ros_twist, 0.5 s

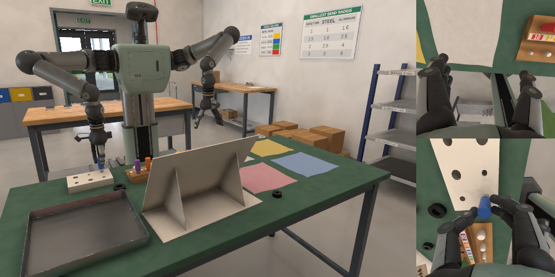R 400 -328 89, 1 0 -100, -100 -1 -1, 21, tips 0 -21 145, 23 17 147, 0 17 147, -23 102 129. L 427 228 195, 0 0 -100, 0 -100 0, 126, tips 0 76 145, 23 -74 147, 0 -74 147, -23 -74 147. Base. Camera 1600 -456 537, -82 48 -30, 50 86 0

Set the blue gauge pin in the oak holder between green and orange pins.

right_twist: {linear: {x: 0.000, y: 0.000, z: 0.000}, angular: {x: 0.00, y: 0.00, z: 0.00}}
right_gripper: {position: 0.022}
right_thumb: {thumb_x: 0.000, thumb_y: -0.005, thumb_z: 0.000}
right_index: {index_x: 0.000, index_y: -0.016, index_z: 0.000}
right_middle: {middle_x: 0.000, middle_y: 0.005, middle_z: 0.002}
right_ring: {ring_x: 0.000, ring_y: 0.000, ring_z: 0.000}
left_twist: {linear: {x: 0.000, y: 0.000, z: 0.000}, angular: {x: 0.00, y: 0.00, z: 0.00}}
left_gripper: {position: 0.126}
left_thumb: {thumb_x: 0.000, thumb_y: 0.000, thumb_z: 0.000}
left_index: {index_x: 0.000, index_y: 0.000, index_z: 0.000}
left_middle: {middle_x: 0.000, middle_y: 0.000, middle_z: 0.000}
left_ring: {ring_x: 0.000, ring_y: 0.000, ring_z: 0.000}
cmd_vel: {linear: {x: 0.000, y: 0.000}, angular: {z: 0.000}}
